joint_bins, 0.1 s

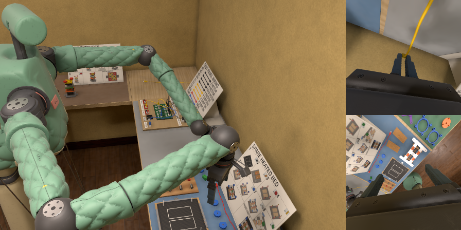R joints 97 75 -89 98 -87 97 -116, 729 -596 434, 0 0 -100, -65 -76 0, 110. L joints 86 17 -119 80 35 -62 -71, 980 29 111, 73 18 -66, -25 97 -1, 11. Torso joints 813. Base. Camera 423 -1307 1246, 17 81 -56, 98 -19 2

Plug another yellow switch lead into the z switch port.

128 128 128 128 128 128 128 255 130 133 134 133 144 114 132 0 128 128 128 128
